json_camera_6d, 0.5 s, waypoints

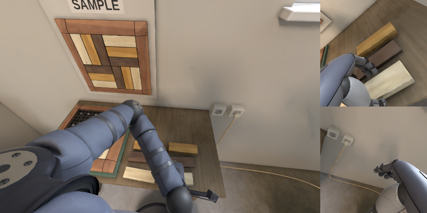R 464 128 248, 0 68 73, 41 -67 62, 96, tips 15 -12 123, 21 106 124, 4 106 125, -13 107 122, -28 104 102. L 72 309 566, 0 67 75, -4 75 -66, 53, tips 15 -13 125, 24 -81 125, 6 -81 125, -10 -40 66, -22 -39 59. Base. Head 24 47. Camera 655, 0 -68 -73
{"right": {"position": [0.464, 0.128, 0.248], "rotation": [-0.913, -0.297, 0.278, 0.407, -0.667, 0.623], "gripper": 0.096, "thumb": [0.015, -0.012, 0.123], "index": [0.021, 0.106, 0.124], "middle": [0.004, 0.106, 0.125], "ring": [-0.013, 0.107, 0.122], "little": [-0.028, 0.104, 0.102]}, "left": {"position": [0.072, 0.309, 0.566], "rotation": [0.999, 0.024, -0.027, -0.036, 0.746, -0.665], "gripper": 0.053, "thumb": [0.015, -0.013, 0.125], "index": [0.024, -0.081, 0.125], "middle": [0.006, -0.081, 0.125], "ring": [-0.010, -0.040, 0.066], "little": [-0.022, -0.039, 0.059]}, "base": [0.000, 0.000, 0.000], "head": [0.419, 0.820]}

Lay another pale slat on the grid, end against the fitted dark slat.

{"right": {"position": [0.463, 0.128, 0.249], "rotation": [-0.913, -0.297, 0.279, 0.407, -0.667, 0.623], "gripper": 0.096, "thumb": [0.015, -0.012, 0.123], "index": [0.021, 0.106, 0.124], "middle": [0.004, 0.106, 0.125], "ring": [-0.013, 0.107, 0.122], "little": [-0.028, 0.104, 0.102]}, "left": {"position": [0.071, 0.310, 0.567], "rotation": [0.999, 0.029, -0.021, -0.035, 0.740, -0.671], "gripper": 0.028, "thumb": [0.015, -0.024, 0.125], "index": [0.024, -0.068, 0.125], "middle": [0.006, -0.068, 0.125], "ring": [-0.010, -0.040, 0.065], "little": [-0.022, -0.039, 0.059]}, "base": [0.000, 0.000, -0.001], "head": [0.412, 0.824]}
